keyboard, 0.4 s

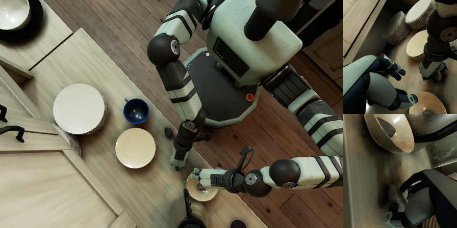R 17 1043 -39, -15 99 2, -21 -1 -98, 15, tips 14 20 90, 14 58 92, 5 38 54, -8 35 49. L 101 853 -76, -8 100 3, 100 7 6, 40, tips 13 -13 104, 20 -65 106, 5 -65 105, -8 -34 55. Camera 1048, -1 99 13, 100 1 0

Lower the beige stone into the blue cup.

R> r3 x15
